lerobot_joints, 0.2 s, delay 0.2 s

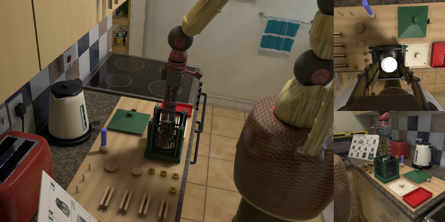R joints -19 2 39 106 0 32 3, 457 145 1110, 1 0 -100, 27 -96 0, 68. Torso joints 421. Camera 115 1074 1738, 30 -79 -54, -90 -42 11
{"j1.pos": -18.6, "j2.pos": 2.5, "j3.pos": 38.7, "j4.pos": 106.5, "j5.pos": 0.1, "j6.pos": 31.8, "j7.pos": 3.1, "grip.pos": 52, "t1.pos": 420.7}

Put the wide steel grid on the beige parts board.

{"j1.pos": -18.6, "j2.pos": 2.9, "j3.pos": 39.0, "j4.pos": 106.3, "j5.pos": 0.2, "j6.pos": 31.3, "j7.pos": 3.1, "grip.pos": 52, "t1.pos": 420.7}
